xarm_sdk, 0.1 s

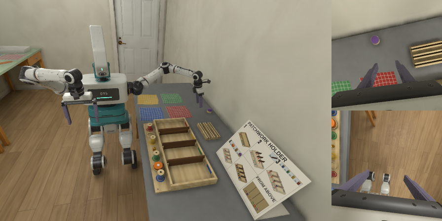R 430 -95 225, 0 0 -100, 0 -100 0, 128. L 155 750 106, 2 24 -97, 100 -10 0, 65. Base. Camera 1269 114 803, -81 25 -53, 25 97 7
right.set_servo_cartesian([430.2, -95.1, 225.1, -179.9, 0.0, 0.0])
right.set_gripper_position(850)
left.set_servo_cartesian([155.2, 749.7, 105.9, 179.9, -13.8, 84.3])
left.set_gripper_position(429)
base.move(0.0, 0.0, 0.0)

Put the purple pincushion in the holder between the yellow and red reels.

left.set_servo_cartesian([139.6, 794.0, 104.9, 180.0, -14.9, 83.6])
base.move(-0.1, 0.0, 0.0)
